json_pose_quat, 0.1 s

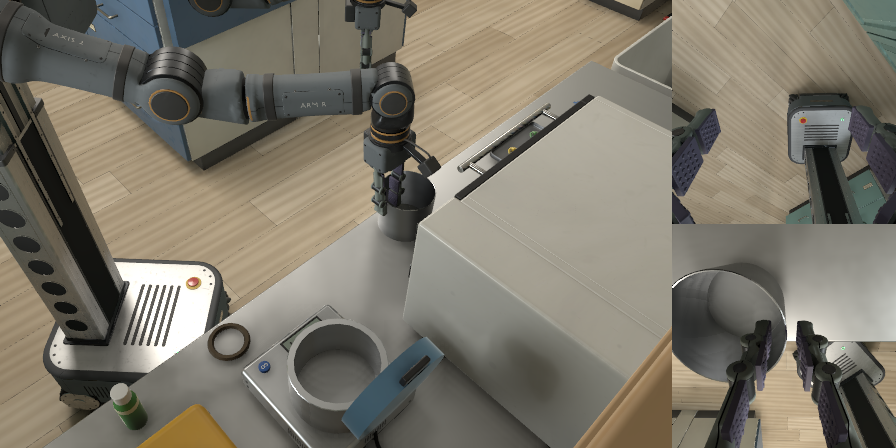R 685 -184 94, 5 -5 -100, -72 -69 0, 22. L 641 217 119, 0 0 -100, 0 -100 0, 106. Camera 618 -907 844, -2 66 -75, 100 4 1
{"right": {"position": [0.685, -0.184, 0.094], "rotation": [0.012, 0.920, -0.391, 0.031], "gripper": 0.022}, "left": {"position": [0.641, 0.217, 0.119], "rotation": [0.001, -1.000, 0.001, 0.001], "gripper": 0.106}}

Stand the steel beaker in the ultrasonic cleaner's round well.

{"right": {"position": [0.686, -0.184, 0.093], "rotation": [0.012, 0.920, -0.390, 0.031], "gripper": 0.000}, "left": {"rotation": [0.001, -1.000, 0.001, 0.000]}}
